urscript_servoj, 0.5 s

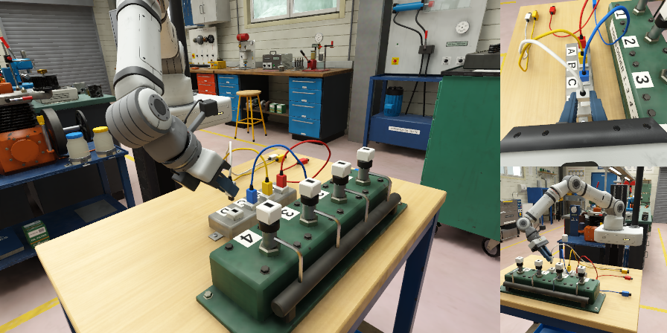R joints 35 63 68 34 78 -141, 616 -245 103, 2 66 -75, 100 -2 0, 20. Torso joints 569. Base. Camera 1015 -579 357, -65 66 -38, 72 69 -5
servoj([0.6183, 1.1032, 1.1863, 0.5976, 1.3556, -2.4526])
rq_move(209)
set_torso([0.569])
set_base([0.000, 0.000, 0.0000])

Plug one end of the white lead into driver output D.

servoj([0.6121, 1.1268, 1.1751, 0.6070, 1.3401, -2.4573])
rq_move(255)
set_base([0.000, 0.000, 0.0002])
